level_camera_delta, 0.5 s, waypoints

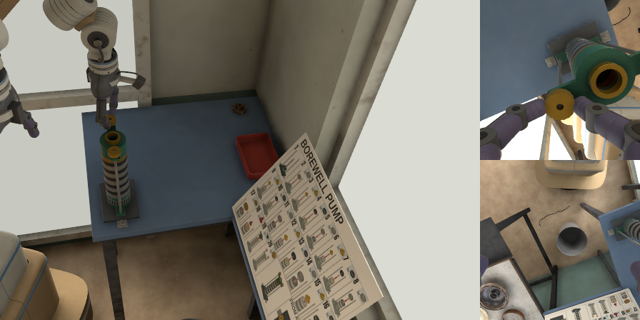R -291 637 523, 0 100 0, 18 0 98, 126, tips 0 -74 146, 0 74 147. L -206 824 829, 0 100 0, -13 0 -99, 21, tips 0 19 146, 0 -19 146. Base. Camera 1080, 8 75 66, 99 -11 0

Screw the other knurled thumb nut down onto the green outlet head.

R500500500 L501499501500601500485t500486494i500518493 B500500500
